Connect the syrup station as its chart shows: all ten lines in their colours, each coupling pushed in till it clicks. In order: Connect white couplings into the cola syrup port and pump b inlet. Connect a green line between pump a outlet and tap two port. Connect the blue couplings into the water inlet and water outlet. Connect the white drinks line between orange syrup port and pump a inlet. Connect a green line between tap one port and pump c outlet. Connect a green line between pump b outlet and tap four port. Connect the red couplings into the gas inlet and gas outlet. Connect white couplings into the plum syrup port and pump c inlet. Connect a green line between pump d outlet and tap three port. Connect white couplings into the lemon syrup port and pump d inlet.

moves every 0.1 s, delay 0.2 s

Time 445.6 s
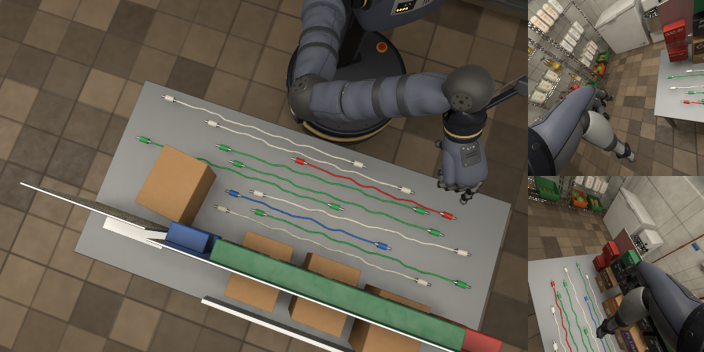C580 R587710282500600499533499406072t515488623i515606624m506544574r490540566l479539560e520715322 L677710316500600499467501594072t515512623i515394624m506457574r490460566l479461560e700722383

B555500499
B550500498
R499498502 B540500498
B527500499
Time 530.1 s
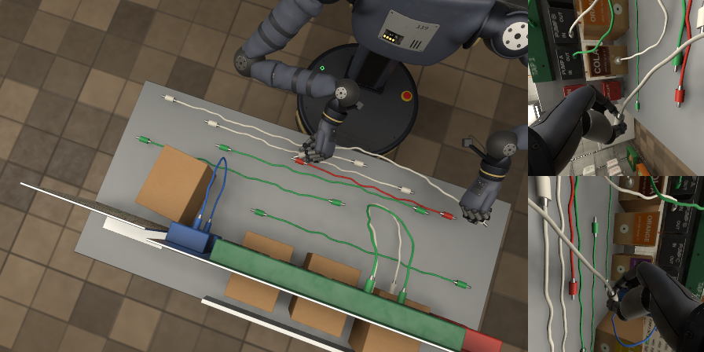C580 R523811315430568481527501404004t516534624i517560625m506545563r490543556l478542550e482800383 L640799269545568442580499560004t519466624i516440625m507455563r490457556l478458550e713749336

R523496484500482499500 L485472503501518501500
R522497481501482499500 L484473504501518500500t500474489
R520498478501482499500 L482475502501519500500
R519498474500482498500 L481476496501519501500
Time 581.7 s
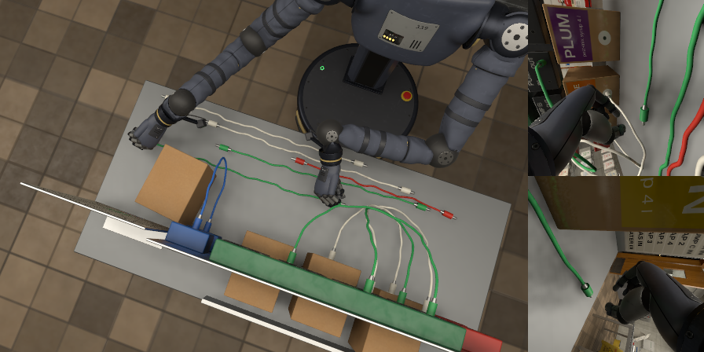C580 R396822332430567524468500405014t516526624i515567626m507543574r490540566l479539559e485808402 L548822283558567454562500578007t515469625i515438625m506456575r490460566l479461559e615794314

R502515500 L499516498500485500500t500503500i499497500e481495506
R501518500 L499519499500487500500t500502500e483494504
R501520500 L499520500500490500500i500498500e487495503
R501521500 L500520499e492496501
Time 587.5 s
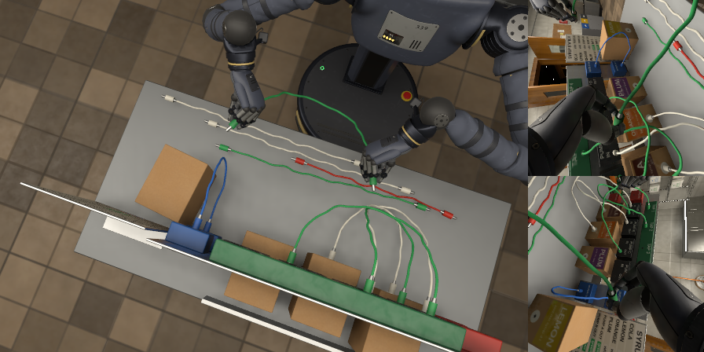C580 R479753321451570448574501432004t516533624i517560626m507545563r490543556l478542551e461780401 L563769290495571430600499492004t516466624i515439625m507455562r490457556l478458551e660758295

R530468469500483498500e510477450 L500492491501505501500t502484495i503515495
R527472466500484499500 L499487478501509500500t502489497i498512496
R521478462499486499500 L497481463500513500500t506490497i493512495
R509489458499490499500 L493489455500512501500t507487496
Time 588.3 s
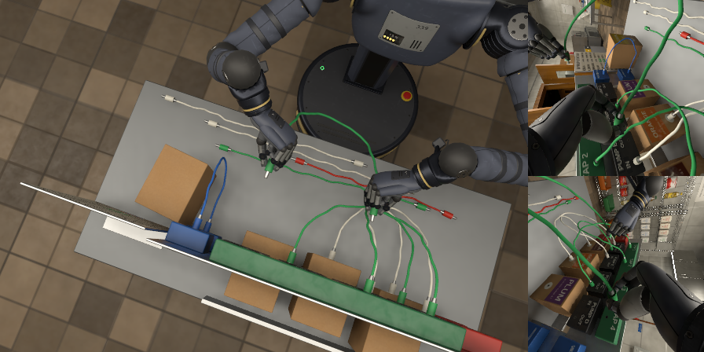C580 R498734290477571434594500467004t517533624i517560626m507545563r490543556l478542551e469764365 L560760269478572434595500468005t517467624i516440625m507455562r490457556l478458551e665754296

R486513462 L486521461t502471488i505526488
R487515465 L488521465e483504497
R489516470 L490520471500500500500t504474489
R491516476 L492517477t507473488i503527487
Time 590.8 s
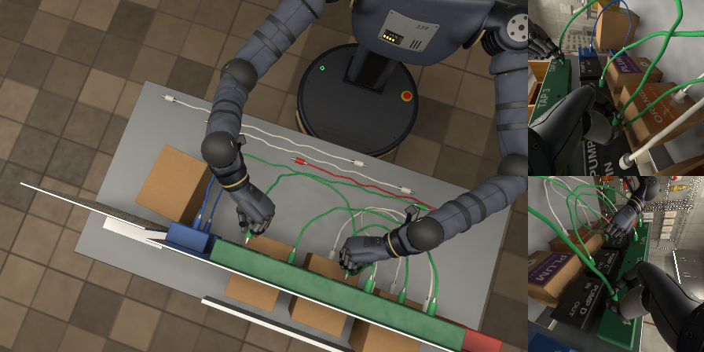C580 R487749256477569431595500469004t517533624i517560626m507545563r490543556l478542551e477763355 L548779235477573436594500467004t513466624i516439625m507454562r490457556l478458551e648760293

R499500494 L498500493
R498500493500499500500 L497500492500501500500
R498500493499498500500 L497500492t503484495i502517494
R498500494t501528488 L498500494500501500500t503481494i503519493
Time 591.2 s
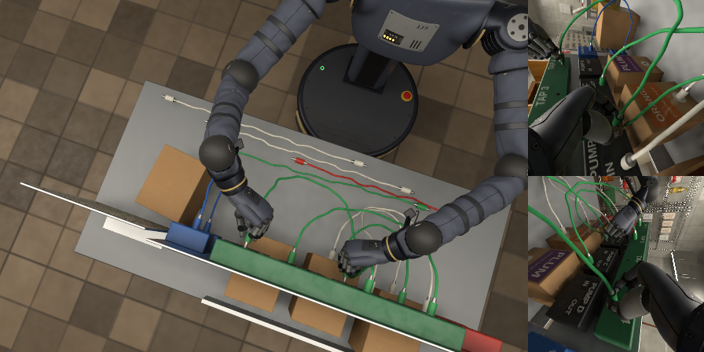C580 R486749254478568430595500470004t517533624i517560626m507545563r490543556l478542551e478762353 L547779233478574437594500467004t513466624i516439625m507454562r490457556l478458551e645760293

L499500494t503478492i504522491
R498502496 Lt502475490i504524490
Lt502472489i504527488
Lt502471488i501528487
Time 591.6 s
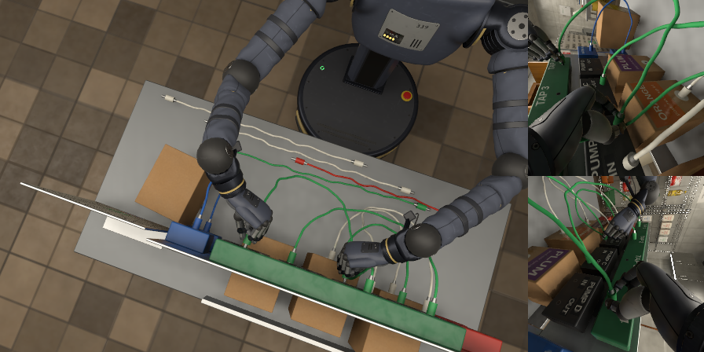C580 R486749253479568429596500472004t519533624i517560625m507545563r490543556l478542551e479761352 L546779232477573436594500466004t516466624i517439625m507454562r490457556l478458551e644760293

Li499527487
hold
hold
R499501497
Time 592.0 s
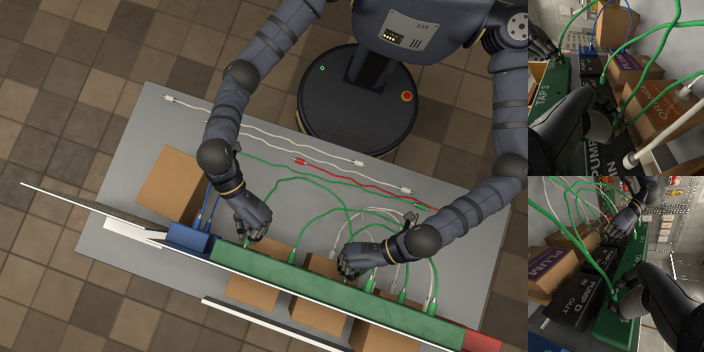C580 R486749253479567429596500472004t518534624i517560626m507545563r490543556l478542551e479761352 L546779232477573436594500466004t515466624i515439625m507454562r490457556l478458551e644760293

R497501494500498500500t500531486i505469484 L499501493502502500500t503468485i505531485
R495502491500496500500i505468483 L498502490502504500500t503467485
R494502490500495500500 L498502488501505500500i505531484
R494502489500496500500 L498502487501505499500
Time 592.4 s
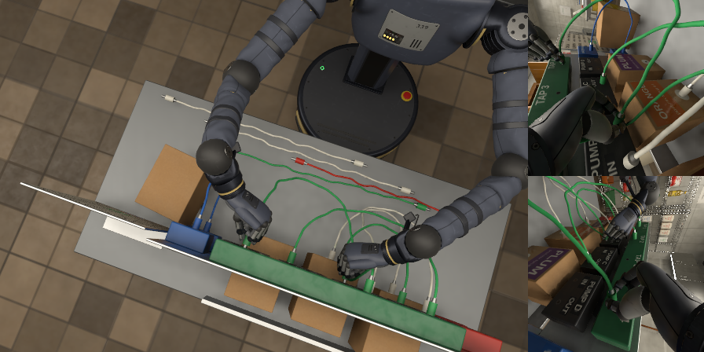C580 R486749252480568429596500473004t518534624i517560625m507545563r490543556l478542551e479761352 L546779232476573437594500465004t516466624i516440625m507454562r490457556l478458551e643760293

R493502488500497500500 L498502486501504499500
R494502487500498500500 L497502485502503499500
R496502487500501500500 L496502486502500499500
R497503488499503500500 L495503487502497499500
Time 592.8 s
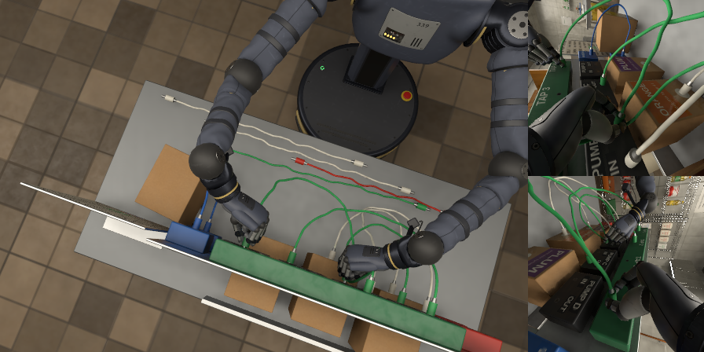C580 R485749252484568428598500479003t519534624i517560625m507545563r490543556l478542551e480758350 L546779231472573438591500459004t517466624i517440625m507454562r490457556l478458551e641760293

R497504488499503500500t499532486
R496505490 L497504489503499499500
R499504495500504500500 L499503494503497499500
R502503500500506500500 L500502500503495499500
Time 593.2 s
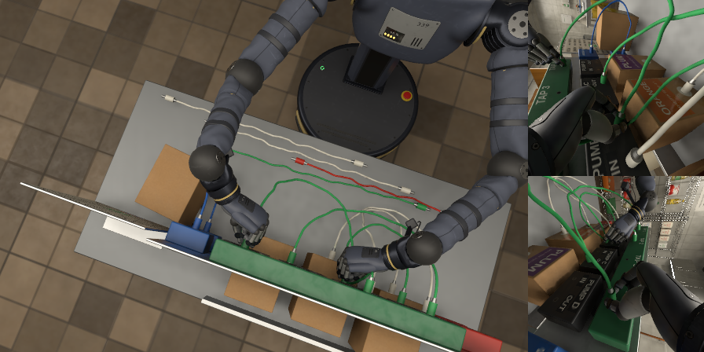C580 R485749250484568429597500478003t521534624i517559625m507545563r490543556l478542551e481757350 L546779230473572436592500461004t518466624i517440625m507454562r490457556l478458551e641760293

R502502501 L500502501
R501501500500502500500 L500501500
hold
R500501499
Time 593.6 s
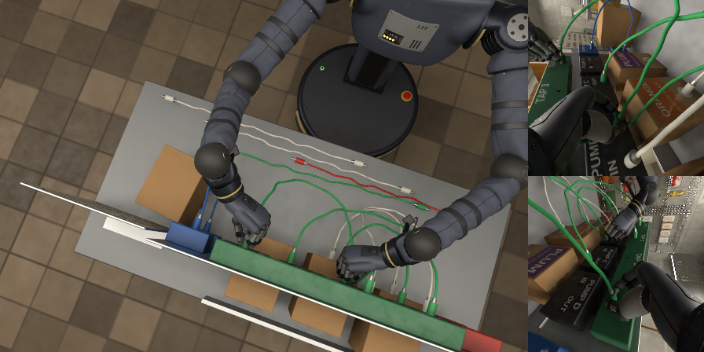C580 R485749251480568429596500472004t519533624i516559625m507545563r490543556l478542551e479760351 L546779230476572435594501465004t516466624i517440625m507454562r490457556l478458551e643760293

Rt501533484i506469484
hold
Rt501518494i503484494 Lt503470487i505528487m500501501r500500501
Rt501500500i501500500 Lt501484494i502515494m499500502r500501502l501502502
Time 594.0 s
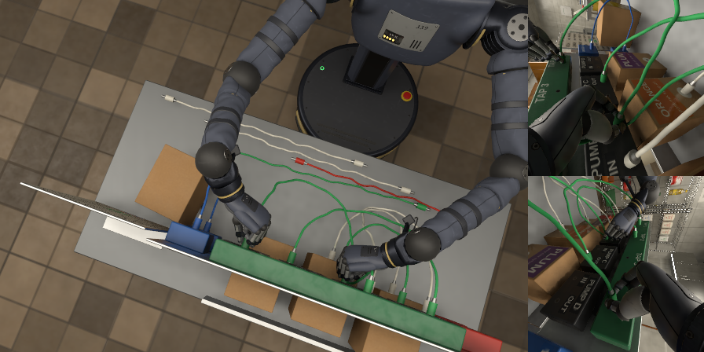C580 R485749251479568430596500472004t519533624i516559625m507545563r490543556l478542551e479760351 L546779230476573436594501465004t516466624i516440625m507454562r490457556l478458551e643760293

Rt500498500i500501500 Lt500501499i500499500m499503507r500502505l500501505
Rt500498500i500502500 Lt500507500i500493501m499501510r500502508l500502505
Rt500497500i500503500 Lt500508500i499492500
Rt499495500i500506500m500500502r500499502l500499501 L500501499502500499500t499507500i499494500r500501505l500500502
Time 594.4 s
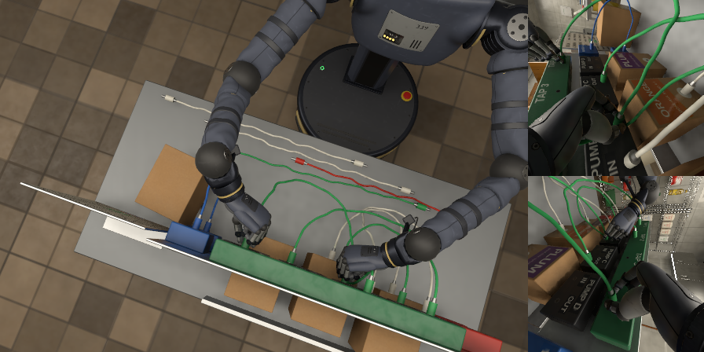C580 R485749251479568430596500472007t519531625i516561625m507545563r490543556l478542551e479760351 L546779230476573436594501465005t515467624i516439625m506456565r490458558l479460553e643760293

Rt497496500i499505500m500497504r500496504l501497503 Lt499505500i499499500m500500502r500500502l501500502
Rm500498507r500499505l501498505 Lr500500501
Rt497500500m500499507r500499503 Li500501500l500500502
Rm499501505r500501504l500500502 Lt499500500l500500502
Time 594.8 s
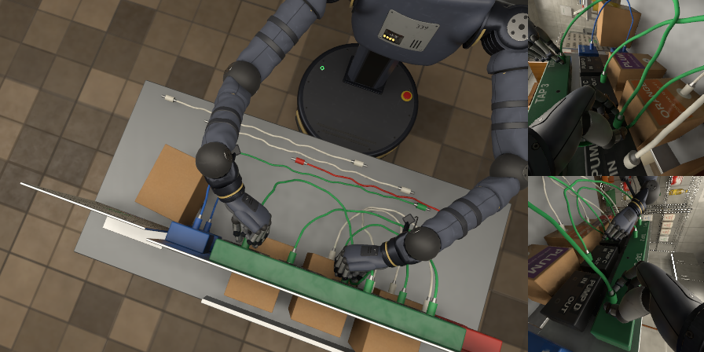C580 R486749251479568430596500472014t518526625i516566625m507544565r490542558l478540552e480760351 L546779231476573436594501465016t515475624i515432625m506456573r490460566l478460557e643760293

R501497506m499501504r500501503l500500502 L502497504502500499500t500498500
R505491516m500500502r500501503 L506491514
R508486526500501500500m500500502r500500502l500500502 L509484523e519491500
R510482533 L511480530501499499500t500499500
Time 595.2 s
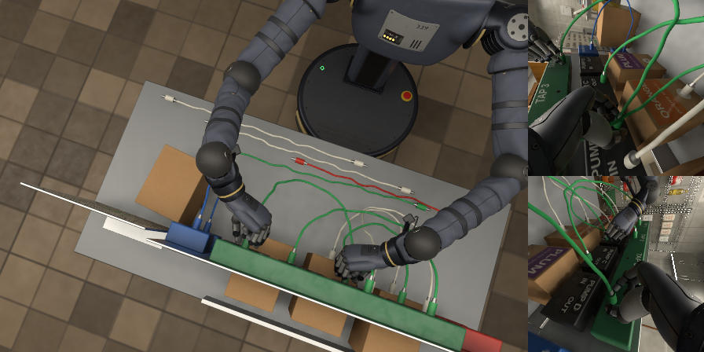C580 R486749252479568430596500472014t515526625i515567625m506543572r490541563l478539556e479760352 L546779231476573436594501466016t515476624i515432625m506457574r490459566l478461560e644760293

R512482538500501500500r500499501l501500502 L513478536
R513484540r500499501 L514479539
R514487541 L514479541
R516487543r500499501 L515480543
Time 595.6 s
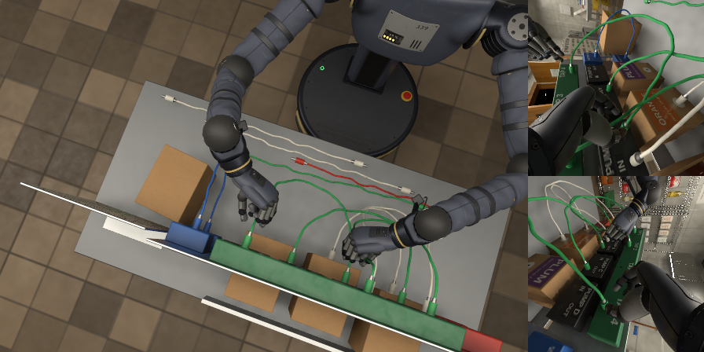C580 R490742265478567429595500470014t515526625i515567625m506543574r490541565l478539558e474763358 L551771243478574436594500467015t515474624i515432625m506457574r490459566l479461560e653756293

R516488544 L515480544
R516488544 L515479544
R514489541 L515480542
R513490538e494499508 L514482539
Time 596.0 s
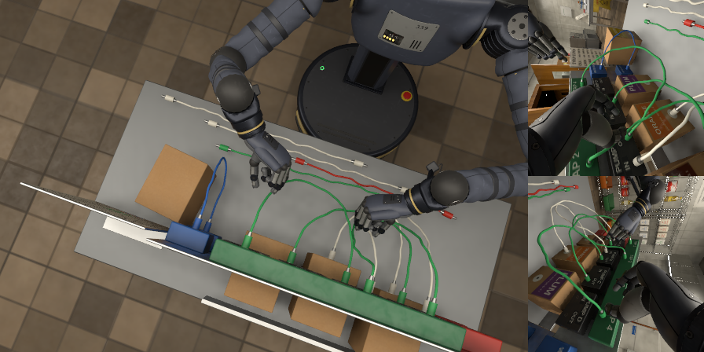C580 R496736283477567429595500470014t515526625i515567625m506543574r490540566l479539559e469765365 L557762261478574436594500467015t515474624i515432625m506457574r490459566l479461560e662754295

R512491532 L512484534e510488502
R509492525 L510487528e509487502
R506495517 L506492518e504494501
L502496508e500499500
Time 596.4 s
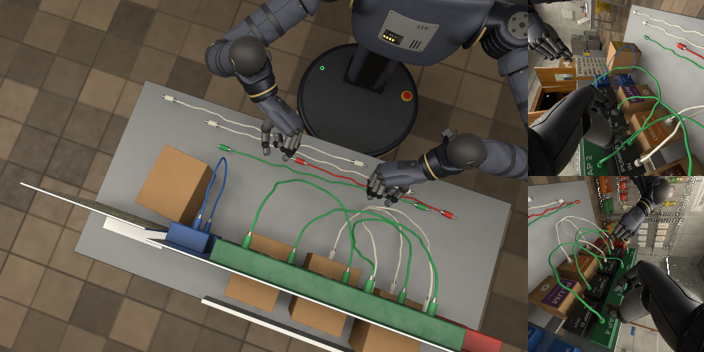C580 R502732298478567429595500470014t515526625i515567625m506543574r490540566l479539559e466765369 L562755277478574436594500467015t515474624i515432625m506457574r490459566l479461560e668749296

R500501501
hold
hold
R501510505500504500500 L511507499500493500500
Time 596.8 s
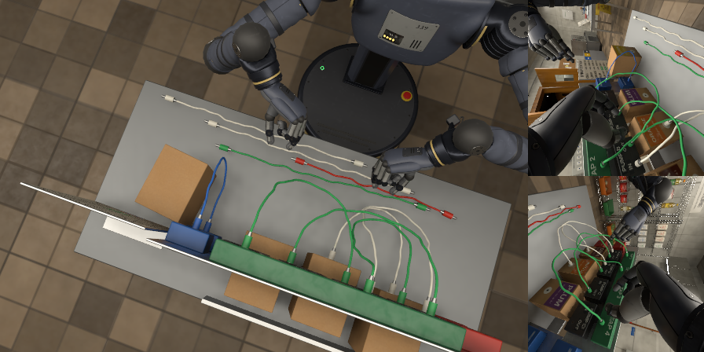C580 R504731304478567430595500470014t515526625i515567625m506543574r490540566l479539559e466764370 L565752283478574437594500467015t515474624i515432625m506457574r490459566l479461560e669748296

R501523509500508500500 L522515498499487500500
R501531512500511500500 L530520498499484500500
R501533513500512500500 L532522497499482500500
R500535512500512500500 L532523496498481499500
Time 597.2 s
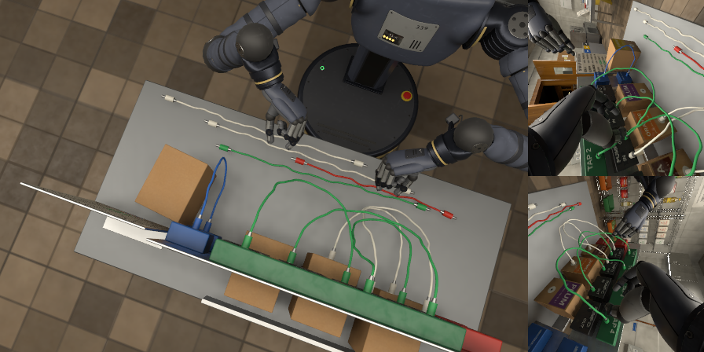C580 R504734305475568431594500466014t515526625i515567625m506543574r490540566l479539559e465768373 L568755282482574435596500473015t515474624i515432625m506457574r490459566l479461560e672749298

R500535511500513500500e501523523 L532524495498481499500
R498535508500513500500e503522521 L531523493499481499500
R497534504500512500500e503520520 L530523491499480499500
R494535498501512500500e505519518 L528524489499480499500
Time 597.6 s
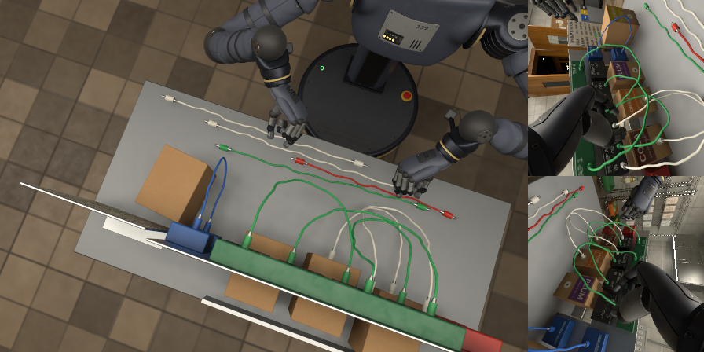C580 R503748311463568436587500450014t515526625i515567625m506543574r490540566l479539559e464777384 L582764281500573431600499499015t515474624i515432625m506457574r490459566l479461560e682752303

R492536492501513500500e507519514 L526525488499481499500
R493539490500513500500e510521514 L526526488499481499500
R495542491500512501500e512524515 L527527490498481499500
R498545494500512501500 L528528493498481499500
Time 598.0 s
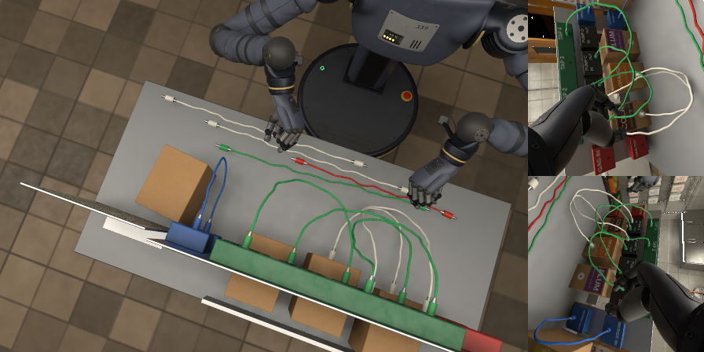C580 R501763312452568445576500435014t515526625i515567625m506543574r490540566l479539559e466786391 L596774277521572433596499528015t515474624i515432625m506457574r490459566l479461560e687756307

R501548498500512500500 L528529497499481499500
R504550503499512500500 L529529499499481499500
R506550507500513501500 L530528501498481499500
R508548513500513501500 L531528503498481499500e505508507
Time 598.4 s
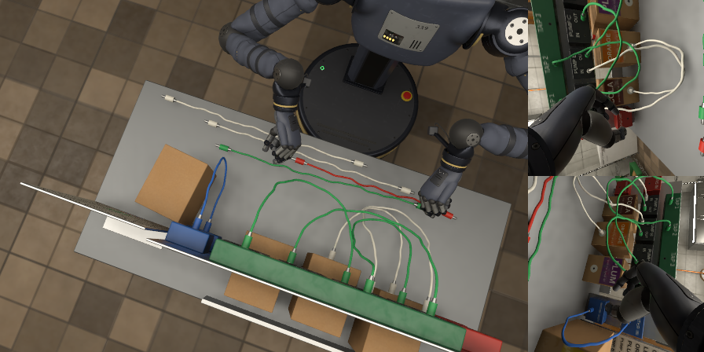C580 R499785309441568456560500420014t515526625i515567625m506543574r490540566l479539559e472796399 L610788273541570442582499557015t515474624i515432625m506457574r490459566l479461560e689761310

R509546517500514500500 L531527504499481499500
R510539518500515500500 L529527503499482499500
R512531517500516501500 L526527501499483499500
R514524510500518501500 L520525499499487499500
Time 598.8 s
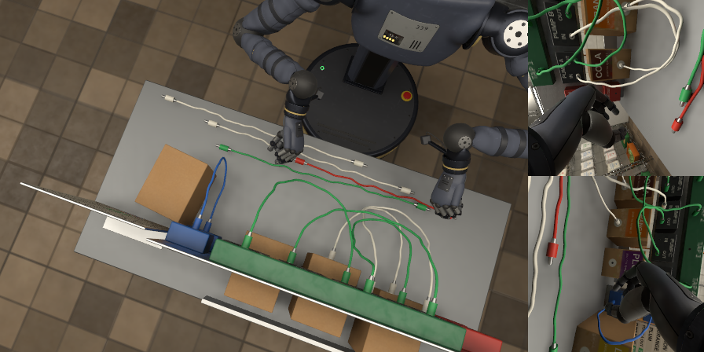C580 R502806314434568468544500410014t515526625i515567625m506543574r490540566l479539559e482807409 L624800274557569455563499578015t515474624i515432625m506457574r490459566l479461560e692765314

R515518502500519500500 L513522498499491499500
R516512496500519500500 L508519499500494499500
R518509493500519501500 L504517500500497500500
R519506492500519501500 L502514500500499500500
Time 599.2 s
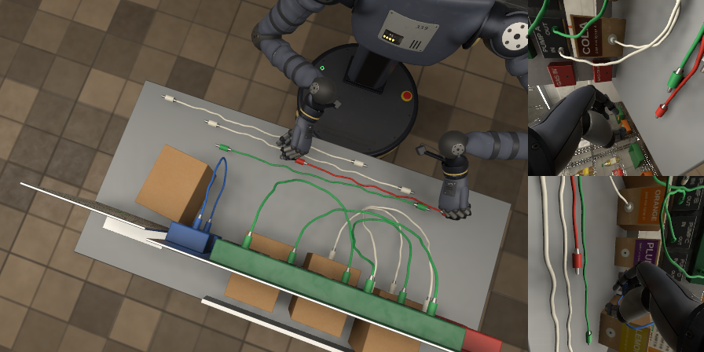C580 R506816320428568484522500403014t515526625i515567625m506543574r490540566l479539559e496816409 L632809275565567465547500588015t515474624i515432625m506457574r490459566l479461560e693770316

R519504492500519500500 L501513500
R519504491500519500500 L500512500
R518504491501517500500 L499512500
R515502493501514500500 L500510500
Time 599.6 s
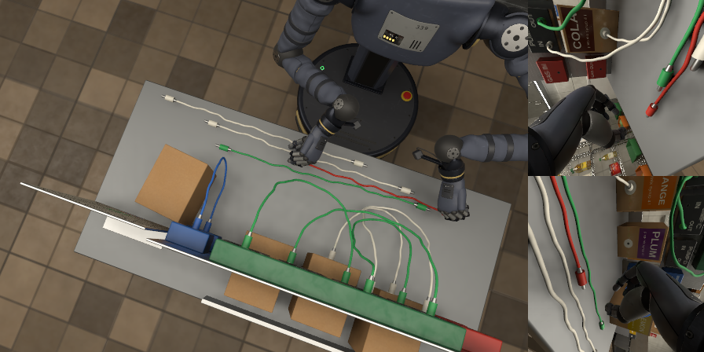C580 R515820317426567507490500400014t515526625i515567625m506543574r490540566l479539559e513822397 L634817275567567468543500590015t515474624i515432625m506457574r490459566l479461560e692772317

R511501495500511500500 L500507500
R506501498500506500500 L500504501
hold
R500500500
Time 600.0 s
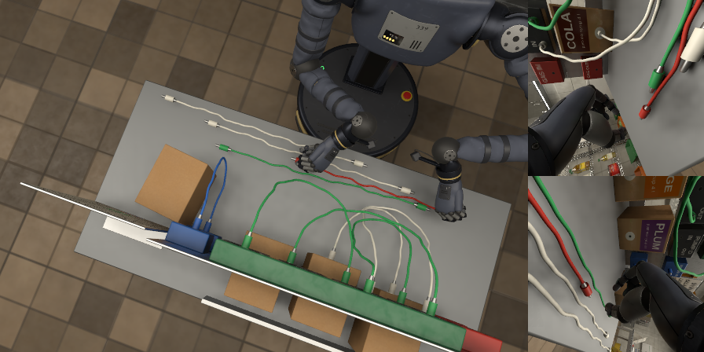C580 R522821315430567524469501405014t515526625i515567625m506543574r490540566l479539559e525821387 L634821274567567468543500590015t515474624i515432625m506457574r490459566l479461560e692774318

hold
R500502500t500502500i500499500 L500501500
R499511499499501501500t500506499i500495499r500500499l500500499 L499510499
R499521499499502501500t500502500i500498500r500501500l500500501 L497520499e495506499
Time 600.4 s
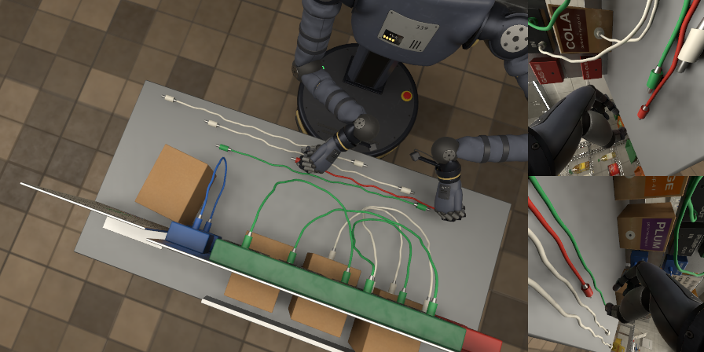C580 R522821315430567525467501406014t515526625i515567625m506543574r490540566l479539559e526821387 L634822275567567468543500590015t515474624i515432625m506457574r490459566l479461560e692774318

R499526499l500500501 L497525499
R499526500 L497524499
R499522500 L499521500
R500517500r500499500 L500517501
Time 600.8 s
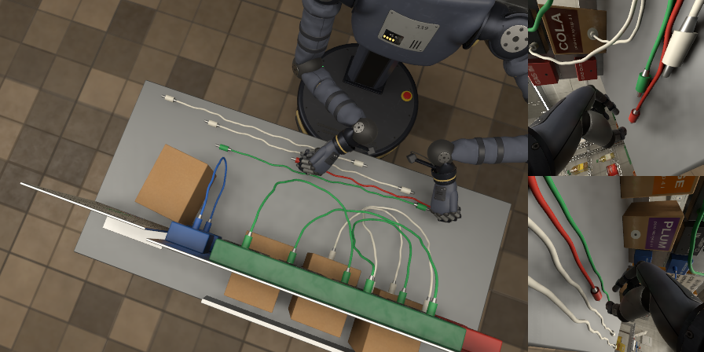C580 R522829314430567526466500406010t515529624i515565625m506543574r490541566l479539560e526822390 L634829274567567468543499590015t515474624i515432625m506457574r490459566l479461560e690777318

R500510501 L500510500
hold
hold
Rt500503500i500496500 Lt500497500i500504500
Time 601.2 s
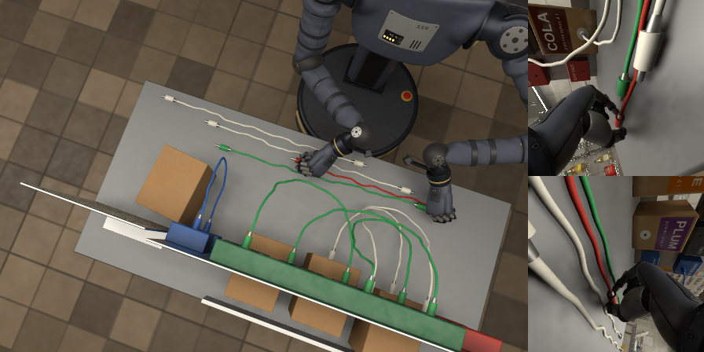C580 R522836314430567525466500406011t515529625i515565625m506543574r490540566l479539560e526823392 L633836274567567468543500590015t515474624i515432625m506457574r490459566l479461560e689780318

Rt501508498i501493498r500500499l500500499 Lt500496500i500505500
Rt500503500i500497500r500501500 Lt500496500i500505500
Rt500506499i500495499r500500499 Lt500499500i500502500
Rt501511497i501489497m500500497r500500497l501500497 Lt501493498i501508497m500500499r500500499l500500499
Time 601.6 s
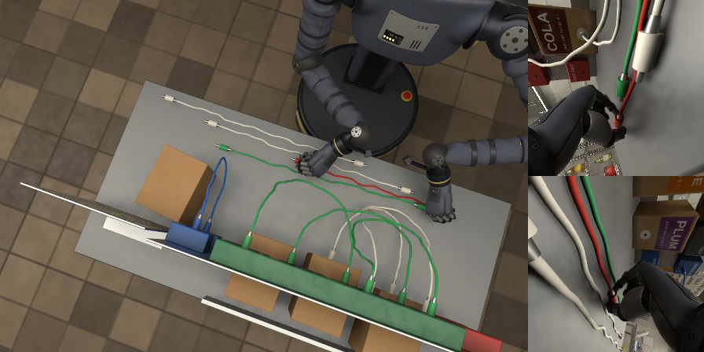C580 R522836314430567525466500406006t515531624i516562625m506543574r490540566l479539560e526823393 L633836274567567468543500590011t515472624i515435626m506457574r490459566l479461560e689780318

Rt501513496i502487496 Lt502484495i503517494m500500497r500500497l501500497
Rt501509497i502491497m500500497r500500497 Lt502483495i503517494
Rt501505498i501494498m500500497r500500497l500500497 Lt501488497i502511497m500500497r500500497l501500497
Rt500503499i500496499m500500497 Lm500500497r500500497l501500498
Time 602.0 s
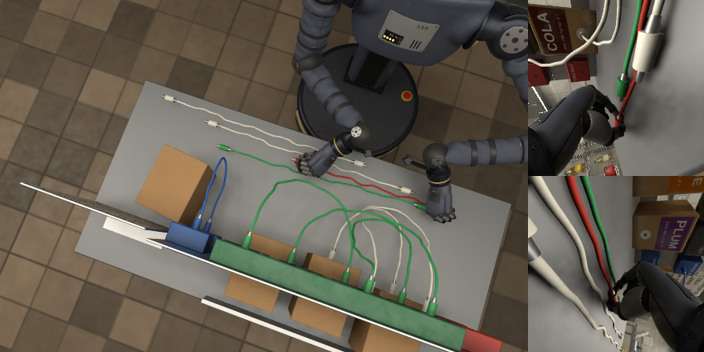C580 R522836314430567525466500406004t515533624i515561625m506543571r490540563l479539557e526823393 L633836274567567468543500590005t515468623i516440624m506457573r490459565l479461559e689780318

R501501500i500497499m500500497r500501498l500501498 L500502500t501489497m500500497l500500498
R501502500t501507498i501494498m500501498 L500503500t501487496i501512496m500500497r500500497l500500498
R500502500t502516495i503485495 L500503500500500500500t502483494i502515494m500500497l500500498
Rt503526490i504476490m500501498r499501499l500501499 Lt502480493i503519493m500500497r500499497l500499498
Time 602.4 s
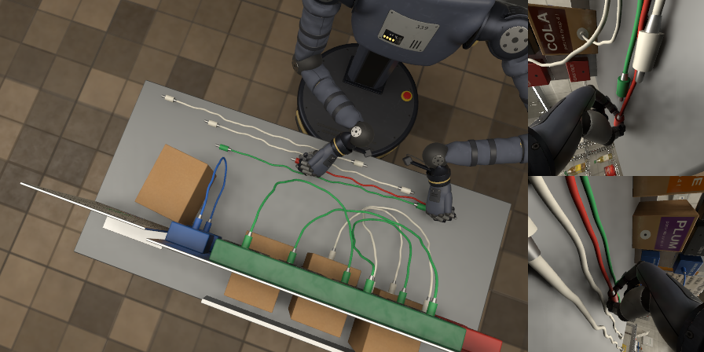C580 R522836314430567525466500406005t515532624i516561625m506543568r490540560l479539554e526823393 L633836274567567468543500590005t515468624i516440625m506456569r490460561l479461555e689780318

Rt504527489i505473488m500500497r499501498l500501498 Lt503477491i504521491m500500497l500499498
Rm500500497r500501498 Lt504474489i505524489
R501505500501500499500i501473487r500501498l500501498 Li505525488m500499498r499499498l500499499
R500502500t506527489r500501498 Ll500499499
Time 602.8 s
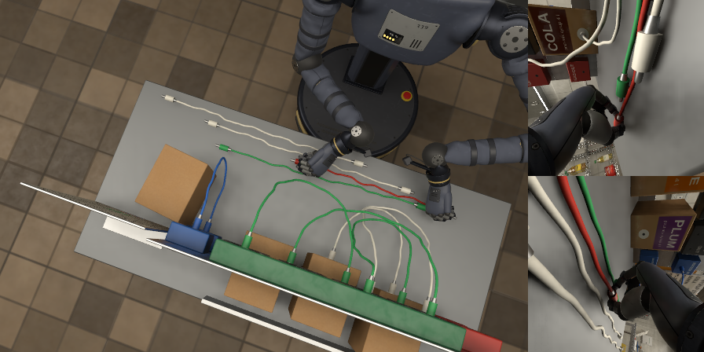C580 R521836314430567525466498406003t514535623i520561625m506545565r490541559l478541553e526823392 L633836274567567468543500590004t515467624i516440625m506456565r491459558l479460553e688780318

Ri505474488m500501499 Li505525489r499499499
hold
hold
R500487500 L501487500
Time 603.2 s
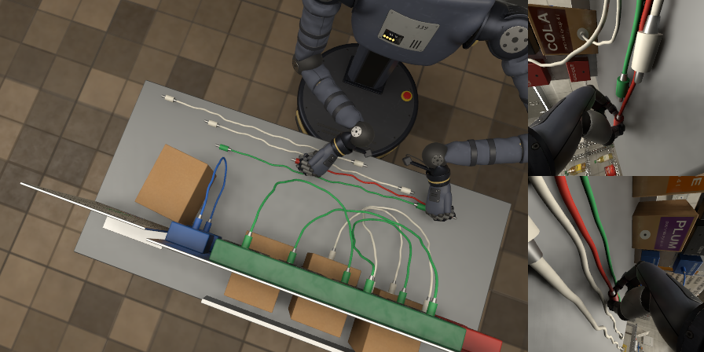C580 R522837314430567525466499406004t514534624i516561625m506545563r490542556l478542551e526823393 L633836274567567468543500590004t515467623i516440625m506455563r490458556l478459551e689780318

R500470500 L501471500
R500457499e499495482 L500458500e506482495
R500454500500499500500e498493479 L499454500500501500500e506480494
R500454501499495500500e495494482 L500455500500506500500t502478491i504523490r500499499
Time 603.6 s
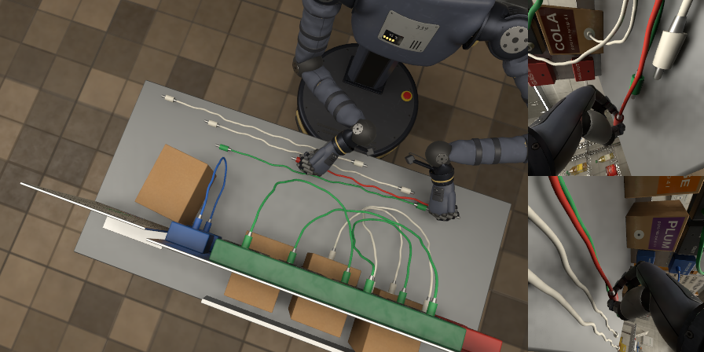C580 R522828314430567525466499406004t514534624i516561625m506545563r490542556l478542551e526822391 L633829274567567468543500590004t516466623i516440625m506455563r490458556l478459551e690778318

R501458501498490499500e493495487 L500460500500512500500t502481493i504520492
R502465502498486499500 L499469499501516500500t502485495i501517494m500499499
R501473502498485499500 L499478497501517500500t503491498i497511496l500499499
R501479502497484499500 L499486495500515500500t504490497i499513495
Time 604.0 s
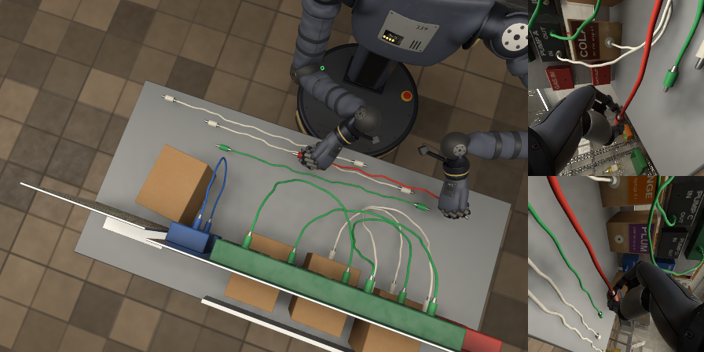C580 R522809314429568516476498403004t514534624i516561625m506545563r490542556l478542551e524820383 L633810274562567460554500584003t514466623i520440625m506455563r490457556l478459551e695768318

R501481501497484498500 L499491494500513500500t503486495i501516494
R502482500497483498500 L499494496501510501500t502489497i501511496
R503483498497482498500 L500496497500507501500t501488496i502512496
R504483494497482498500 L500494496500509500500
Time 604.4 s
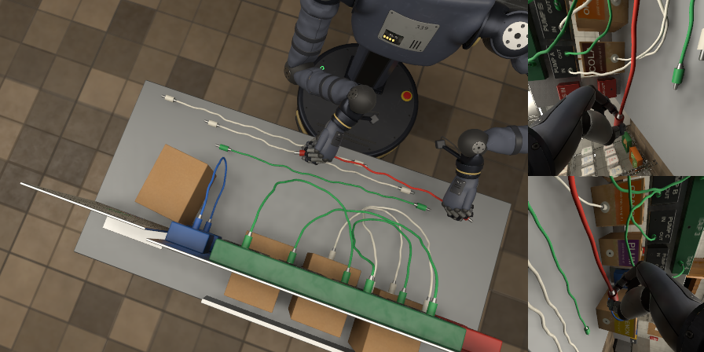C580 R523800314429570496500494400004t515534624i516561625m506545563r490542556l478542551e520820384 L632805271552568448571499571005t517467624i516440625m506454562r490457555l478458550e703760323

R507483489496482498500 L499492495501514500500t500488496
R513481486496483498500 L499490496501517500500t500486496i503514495
R518479485497483498500 L500489498501518501500t500485495i503516494
R525477487497485498500 L498488502501518501500t500482494i503518493
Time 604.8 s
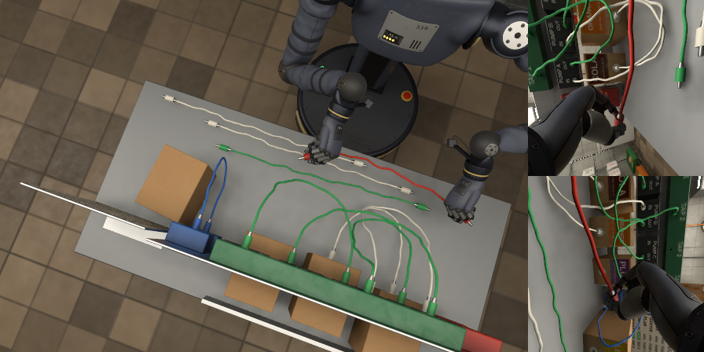C580 R526793310435571474526489404004t515534624i516561625m506545563r490542556l478542551e515819384 L631802269543568441582499558005t517467624i516440625m506454562r490457555l478458550e707756328

R530477491498487498500 L496487505500518501500t501479492i503521491
R537478495498491499500 L493487509500519500500t501478491i503522490
R543479497499494499500e522487469 L492489512501518500500t502475490i504525489
R547481493e516478462 L492492511501514501500t502475489i505525488
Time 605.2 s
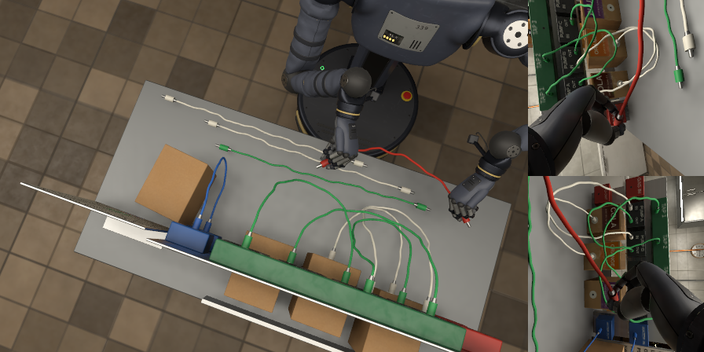C580 R538783304444572459545484412004t515534624i516561625m506545563r490542556l478542551e518815375 L629797270525569432594499534005t516467624i516440625m506454562r490457555l478458550e713748336

R548483487e508470456 L493494508501511501500
R548486483e506464456 L493495505501510500500
R547487481e508462459 L493496504500509500500t501482494i503519493
R545486482e510460463 L493497504500508500500t501490497i502511496
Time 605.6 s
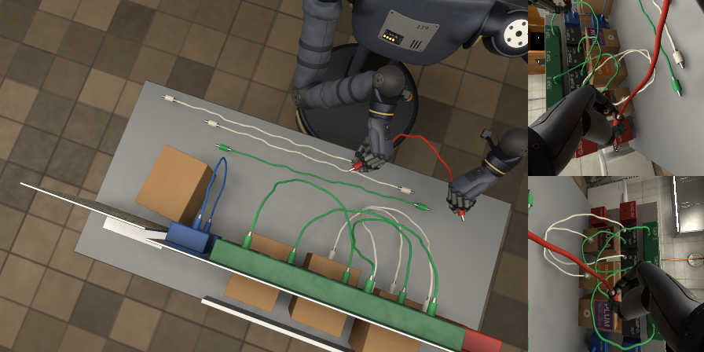C580 R558775300445571456548484414004t515534624i516561625m506545563r490542556l478542551e525806359 L625793274511570429599499514004t516466623i516440625m506454562r490457555l478458550e716744341

R543487484e511460467 L494497504500508501500t501490497
R536489486e510466475 L495497502501506501500i502510496
R526492489e510475484 L497498501501505500500i501510497
R514495494e506488493 L498498501500503500500
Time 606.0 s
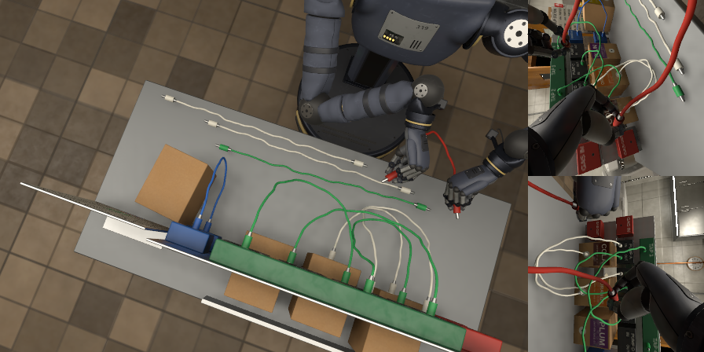C580 R577770292445571456548484414004t515534624i516560625m506545563r490542556l478542551e529789343 L622792276502569428600499502006t515468624i516440625m506454562r490457555l478458550e716743342

Re501497498 L499499501
hold
hold
R500500500t506527488r500501499
